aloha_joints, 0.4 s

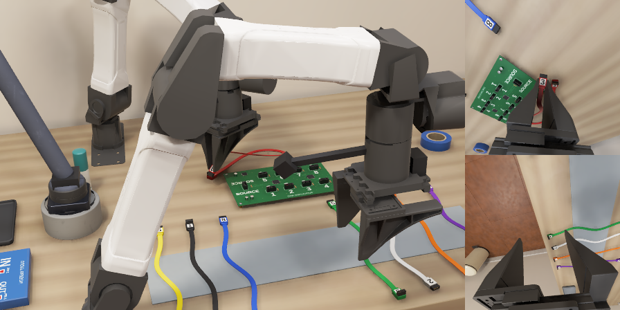R joints 1 22 76 79 91 -1, 398 -299 125, 4 -2 -100, -3 100 -2, 75. L joints 41 9 111 57 89 73, 260 69 49, 3 -4 -100, -54 84 -5, 13. Camera 131 -959 630, 14 87 -48, 98 -17 -2
[0.711, 0.153, 1.944, 0.995, 1.556, 1.282, 0.17, 0.016, 0.392, 1.324, 1.386, 1.590, -0.014, 1.00]

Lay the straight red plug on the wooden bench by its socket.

[0.616, 0.200, 1.991, 1.015, 1.349, 1.316, 0.04, 0.016, 0.392, 1.323, 1.385, 1.590, -0.015, 1.00]
